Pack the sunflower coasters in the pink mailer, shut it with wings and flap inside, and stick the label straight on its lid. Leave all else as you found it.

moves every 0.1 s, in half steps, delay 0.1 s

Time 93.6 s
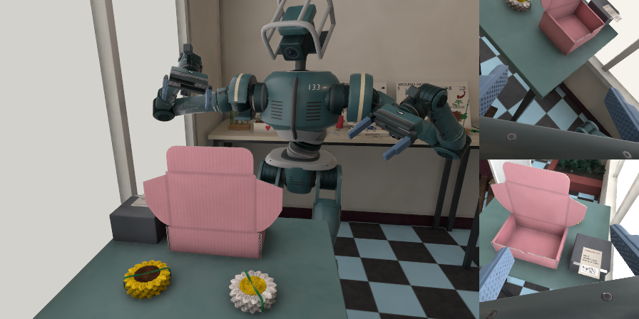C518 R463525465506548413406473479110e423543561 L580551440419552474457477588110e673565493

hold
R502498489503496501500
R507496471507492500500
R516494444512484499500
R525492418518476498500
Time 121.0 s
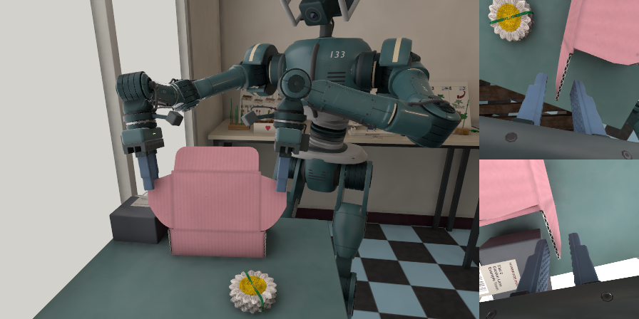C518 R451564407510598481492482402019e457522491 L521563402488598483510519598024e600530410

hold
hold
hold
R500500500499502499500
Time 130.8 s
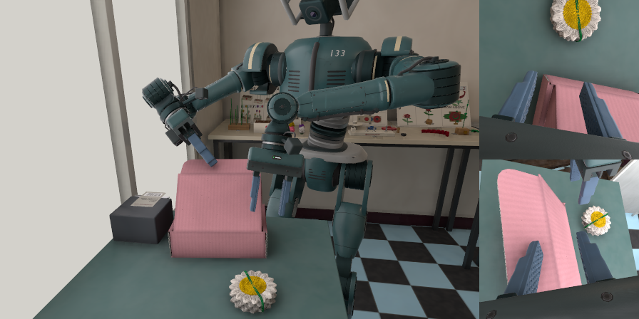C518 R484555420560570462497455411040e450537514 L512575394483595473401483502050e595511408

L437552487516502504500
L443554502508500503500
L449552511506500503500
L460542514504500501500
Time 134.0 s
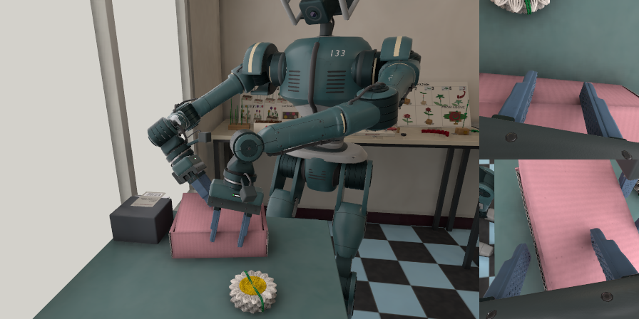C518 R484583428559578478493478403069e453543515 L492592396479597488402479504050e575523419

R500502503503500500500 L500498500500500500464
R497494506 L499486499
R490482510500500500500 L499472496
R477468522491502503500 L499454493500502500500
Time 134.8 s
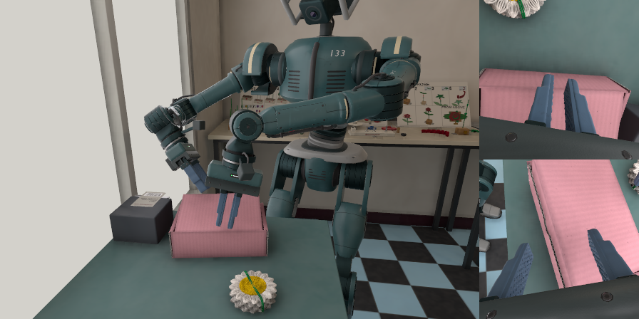C518 R477577436555578470490470405059e448540527 L491580396478597487403479509014e576517417

R447500540466510514500 L490482515482524498500
R450502538467510512500 L493484515482524498500
R449504536467510512500 L491482517483524500500
R449506533467510512500 L493484515483524500500
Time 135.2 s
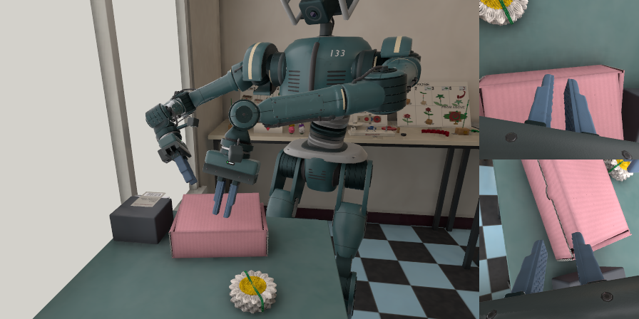C518 R466576445545572447487447416030e446536548 L489576399476594478406483529014e576513416

R453506532467510512500 L493486518483522500500
R456508529467510512500 L491488520483522500500
R456510526467510512500 L493490521483524500500
R456512524467510512500e511488540 L494492523484524498500
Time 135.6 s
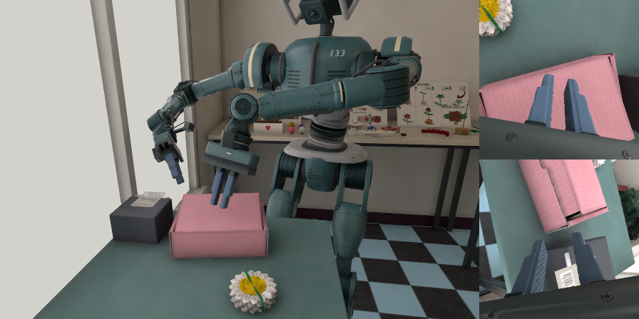C518 R456578452534560428488427433030e447528564 L487572403471591470412488546014e577510416

R454514522466510514500e519510540 L494494523484524498500
R457514522466510514500e535546539 L495496524483524500500
R459514524470510512500e553578537 L495496524483522500500e499484501
R467512521477508511500e555578528 L496498518487516498500
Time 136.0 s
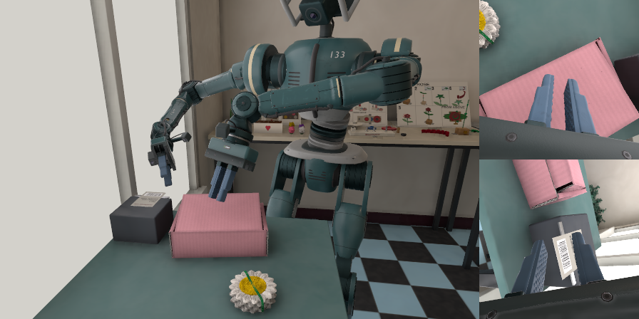C518 R446580456523543413491411454030e452531573 L486571408466587465422495563014e577509415

R479508515484506507500e542556515 L496498513492510500500
R490504507
L501502501500502500500
hold
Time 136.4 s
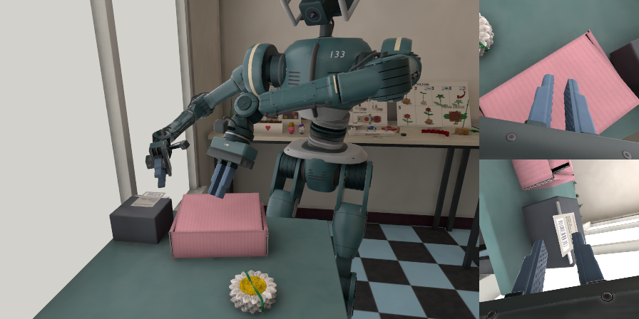C518 R441582460517533407494406466030e461543577 L485571411463585462428500570014e577507416

hold
R500502497 L500504511500498500500
R500502492e504514493 L501510524
R499502484e504520487 L501518544500496500500
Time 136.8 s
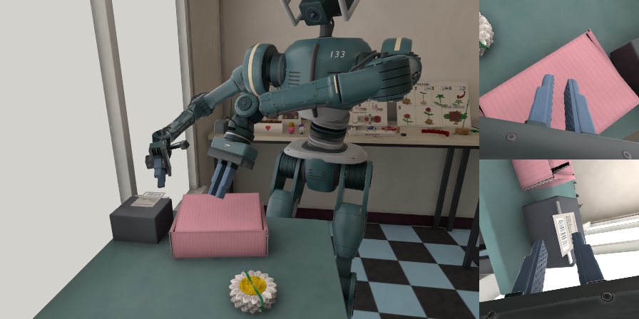C518 R441582459517533407494406466030e461543577 L486571412463585462428500569014e577507416

R497504480499498501500e502520482 L501524555500494500500
R497506477e499518479 L501528552500496500500
R497506477e499518479 L502530537500496500500
R499502479e500516480 L500532523
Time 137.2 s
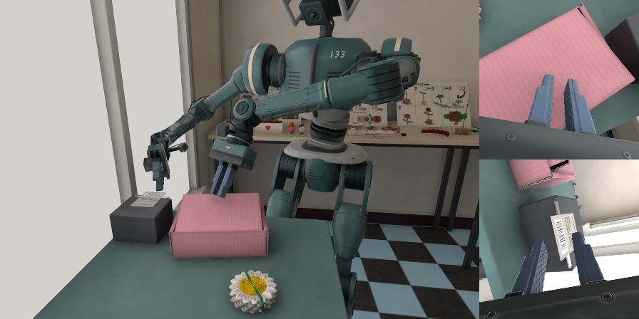C518 R441583455518532407495406466030e461547573 L486576422464585461426500567014e573509418

R499502482e502516482 L500532511
R499504482 L500532506
R497504483 L501530504
R496500484 L500524503
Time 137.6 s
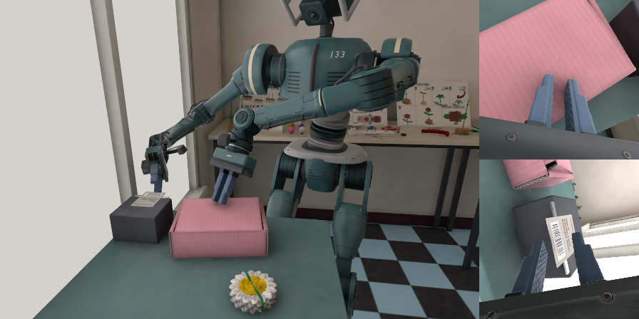C518 R441584451518532407495406466030e461551569 L486583425465585460425500566014e571513420

R497500486 L501520501
R497500489 L500516500
R499502493 L500510500
L500510500
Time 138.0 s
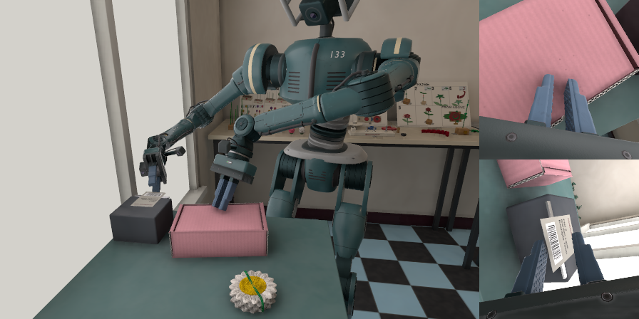C518 R440584448518532407495406466030e460551566 L486586426464585460425500567014e571515420

R499502499501500499500
R499500499501500499470
hold
hold
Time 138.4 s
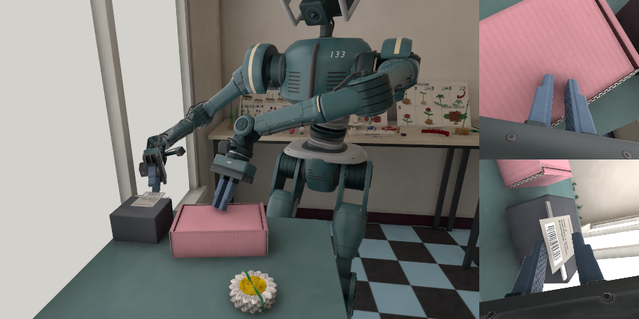C518 R440584447518533407495406466029e460551566 L486586426464584460425500567014e571515420

hold
hold
hold
R499502499
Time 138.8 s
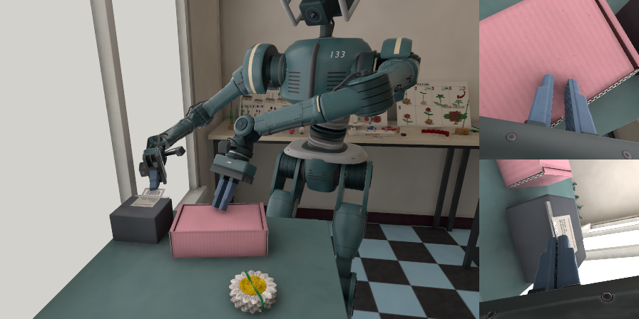C518 R440584448518533407495406466000e460551566 L486586426464584460425500567014e571515420

hold
R499500499 L500508500
R500494500 L500498500
R499486501 L501486499
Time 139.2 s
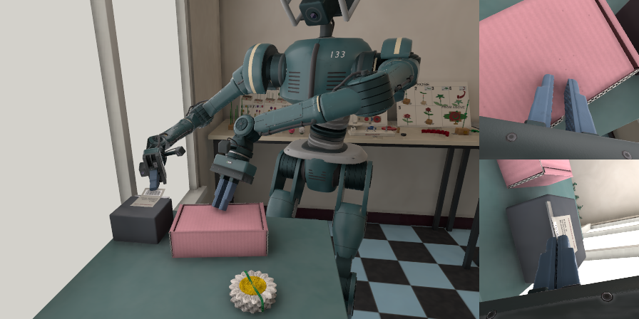C518 R440584448518533407495406466000e460551566 L486586426464584460425500567014e571515420

R501474504 L503470494500504500500
R504462507 L503460489500512500500
R507454504 L506468480501522501500
R516450499500498500500 L509480472500530503500
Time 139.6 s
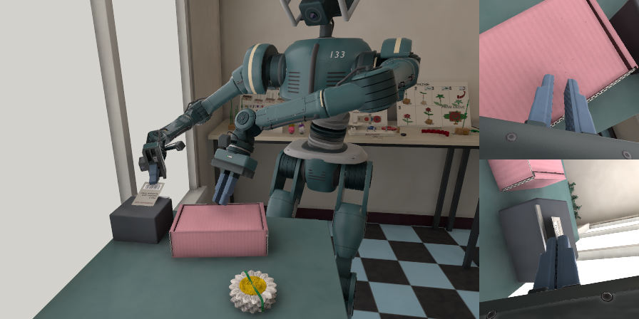C518 R440578448518533407495406466000e458547568 L486581425463585462428500570014e573512418

R544466482500494500500 L513488470499536501500
R570484465500492500500 L515490469499536501500
R584496457500492500500 L513490468499536501500e543484478
R590500454500492500500 L513492468499538501500
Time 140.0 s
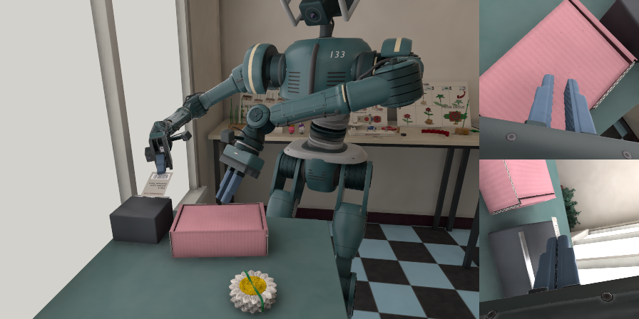C518 R449571445521533408496406466000e455542568 L489578419454584472448500585014e583509412

R590500454500490500500 L513492470499538501500
R591500453500490500500 L515492469499536501500
R591502453500492500500 L515490469500536500500
R588502456500492500500 L514490472499534501500
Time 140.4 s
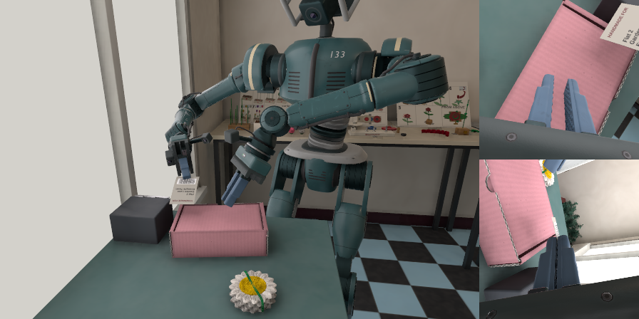C518 R469571435527533409498406466000e451542559 L492576412447583485473500596014e592507409

R578506460500492500500 L509492480500526503500
R564512465500494500500 L506498489500514500500
R537516478 L501500496500506500500
R510518490
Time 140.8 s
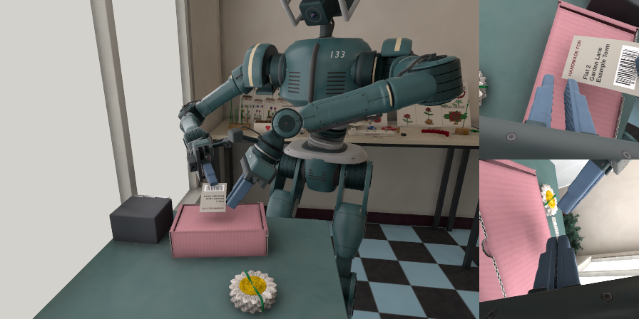C518 R486572426532532411500406466000e454550548 L494574407444583496492500600014e597508407

R500512497
hold
hold
hold
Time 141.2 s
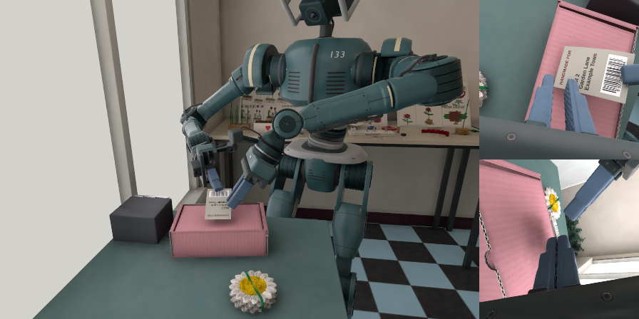C518 R488574425532532411500406466000e455552547 L494574407444583496492500600014e597508407

hold
R499506501 L494504500
R499512501500498500500 L487512501
R500522500 L477522503
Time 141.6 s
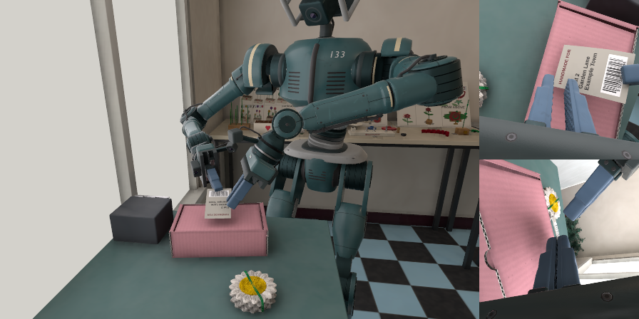C518 R487575425532532411500406466000e455552547 L494574407444583496492500600014e596508407

R500528500 L469530505
R501530501501498499500 L469534505
R501526501 L473532504
R500514500 L483532503
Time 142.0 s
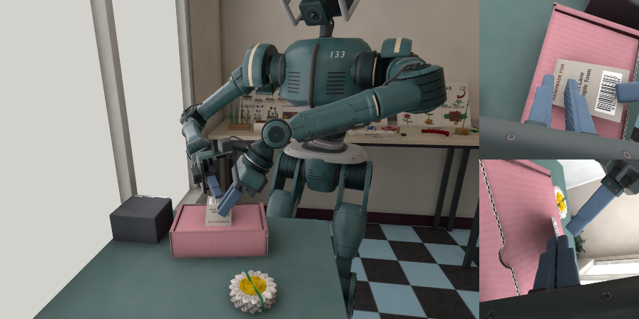C518 R487580425534533412500406466000e454552546 L488580408444583496492499600014e590512409

R500506500 L493528501
L500524500
L501516499
L501518499
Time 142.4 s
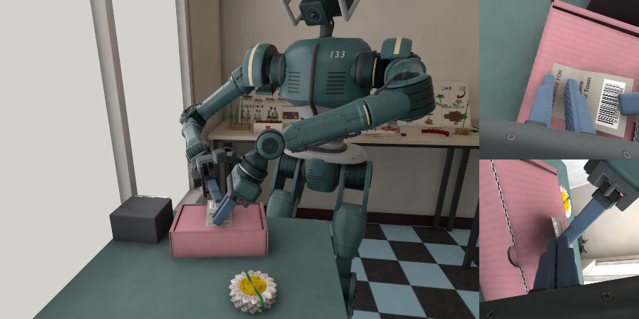C518 R487582425534533412501406466000e455552546 L485585408444583496493500600014e587516411

R500500500500500500512
hold
hold
hold
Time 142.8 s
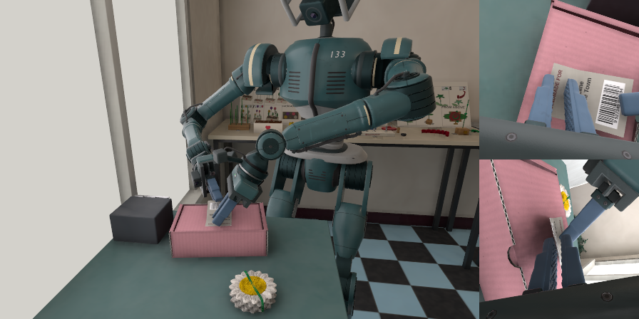C518 R487582425533533412501406466012e455552546 L485585408443582496493500600014e587516411

R497500500
R496496507
R491492517
R485486531
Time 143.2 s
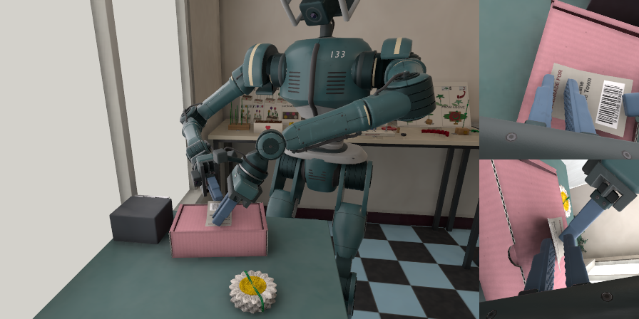C518 R487582426534533412501406466013e454551547 L485585408443582496493500600014e587516411

R481478541 L501516499
R471462545 L500508500
R460448545500498500540 L501496504
R446438545499498499540 L501486518e496480499
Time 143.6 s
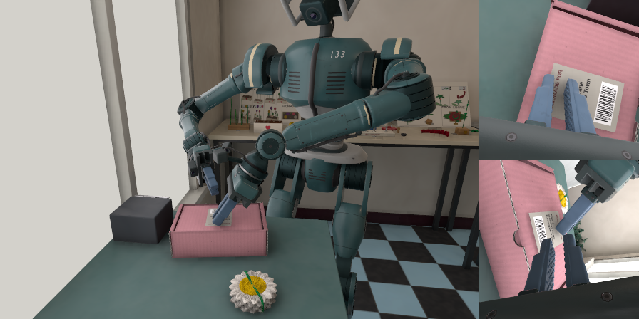C518 R483576434533533412501406465013e451543555 L485585408444582496493500600014e587516411

R440436545499500499540 L500476534
R436438543500500500540 L499482548
R440448536500498500540 L501498552
R462468521499498499535 L500514540
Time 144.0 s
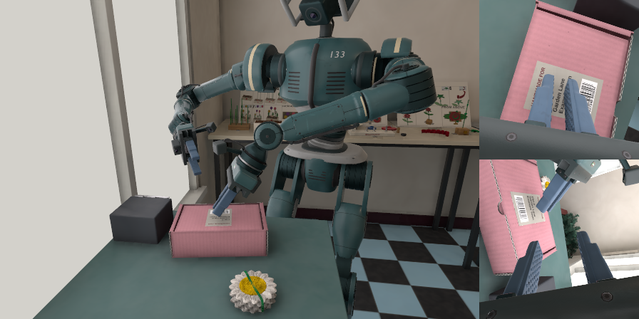C518 R470563444534533412501406465045e449531566 L485582415444583496492500600014e587512411

L498524521
L500528508
L501522501497500500500
L501516501492500500500
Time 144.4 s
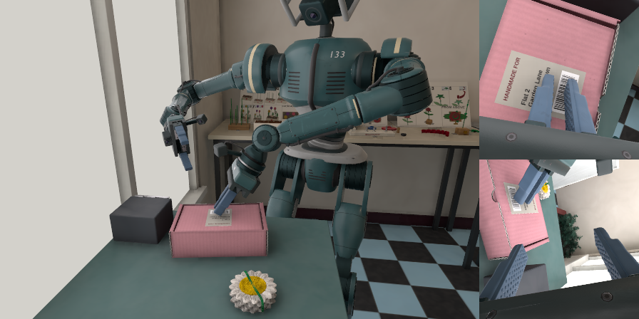C518 R465559446535532412500406466081e449529569 L485586421444583496492500600014e585514412

L501514501486500497500
L501504501489500497500
L504490499494500497540
L511466494499500499540
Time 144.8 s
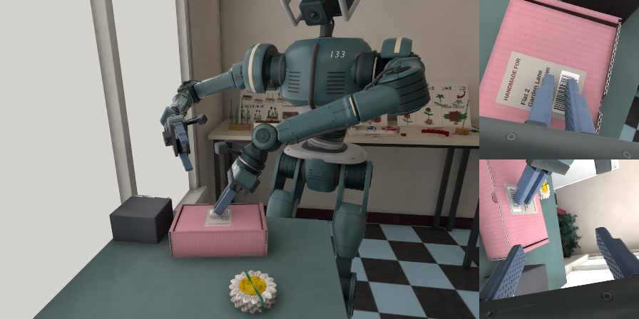C518 R465559447534532412500406466080e449529569 L485586421444582489492508599014e584513412

L521442488500500500540e526456486
L546440475500500500540
L565444464500500500540
L575448457500500500534
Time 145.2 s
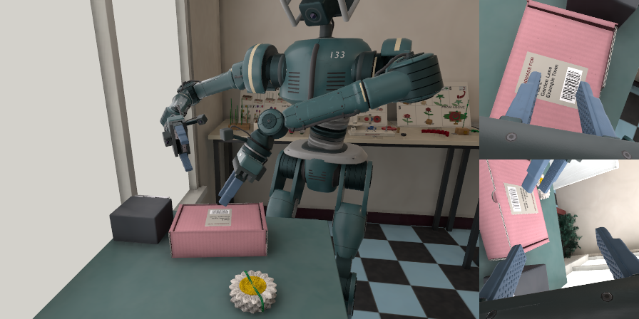C518 R465559447535532412500406466080e449529569 L491576418444582488492509599046e590506409

L574450458
L557462470
L537476481e541480496
L517488489
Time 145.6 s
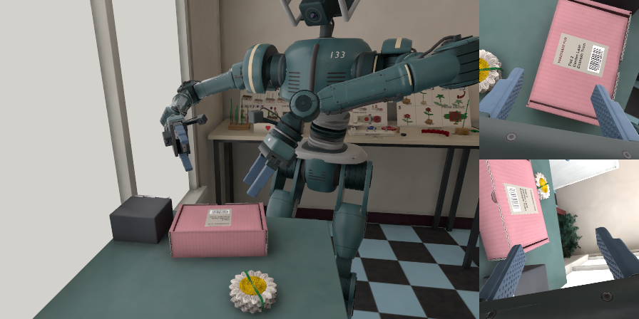C518 R465559446535532412500406466080e449529569 L506566410444582488492509599080e608499405

hold
hold
hold
L500500500
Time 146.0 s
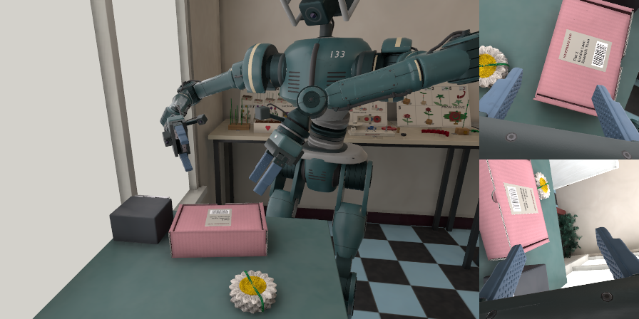C518 R465559446535532412500406466080e449529569 L508564409444582488492509599080e610497405

hold
hold
hold
hold
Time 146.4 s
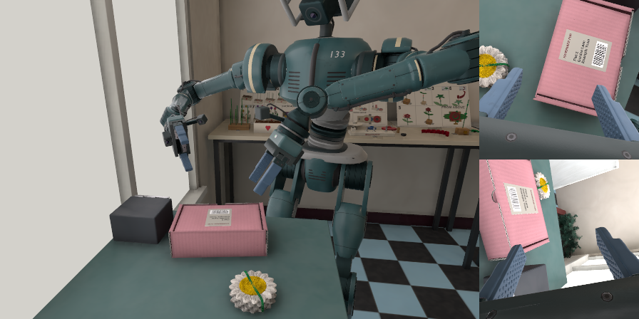C518 R465559446535532412500406466080e449529569 L508564409444582488492509599080e610497405

hold
hold
hold
hold
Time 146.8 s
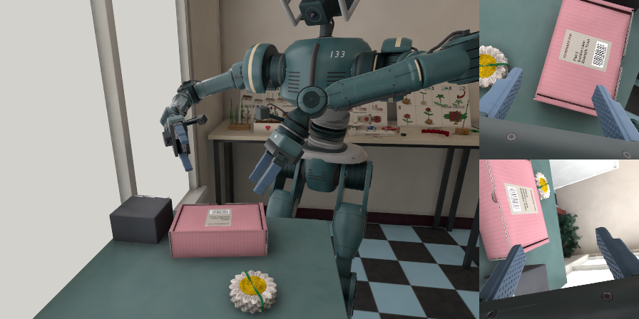C518 R465559446535532412500406466080e449529569 L508564409444582488492509599080e610497405

done
